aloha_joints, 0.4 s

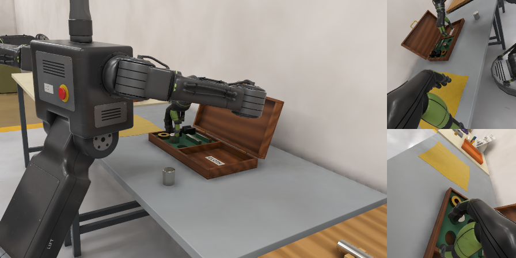R joints 76 37 -88 118 67 -54 17, 392 -6 98, 1 0 -100, 39 92 0, 56, tips 15 11 124, 23 82 125, 6 83 126, -10 40 66, -21 39 60. L joints 83 119 -82 106 130 -81 -76, 224 493 192, 0 -1 -100, -50 87 -1, 96, tips 15 12 123, 21 -106 124, 4 -106 125, -13 -107 122, -28 -104 102. Torso joints 454. Base. Camera -559 -951 522, 72 63 -29, 67 -74 4
[1.452, 2.083, -1.433, 1.848, 2.269, -1.411, -1.327, 1.00, 0.015, 0.012, 0.123, 0.021, -0.106, 0.124, 0.004, -0.106, 0.125, -0.013, -0.107, 0.122, -0.028, -0.104, 0.102, 1.335, 0.652, -1.541, 2.066, 1.164, -0.935, 0.304, 0.58, 0.015, 0.011, 0.124, 0.023, 0.082, 0.125, 0.006, 0.083, 0.126, -0.010, 0.040, 0.066, -0.021, 0.039, 0.060, 0.454, 0.000, 0.000, 0.000]

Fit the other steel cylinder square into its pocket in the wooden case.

[1.452, 2.082, -1.433, 1.847, 2.269, -1.411, -1.328, 1.00, 0.015, 0.012, 0.123, 0.021, -0.106, 0.124, 0.004, -0.106, 0.125, -0.013, -0.107, 0.122, -0.028, -0.104, 0.102, 1.338, 0.838, -1.558, 2.176, 1.444, -0.891, -0.155, 0.59, 0.015, 0.011, 0.124, 0.023, 0.082, 0.125, 0.006, 0.083, 0.126, -0.010, 0.040, 0.066, -0.021, 0.039, 0.060, 0.454, 0.000, 0.000, 0.000]
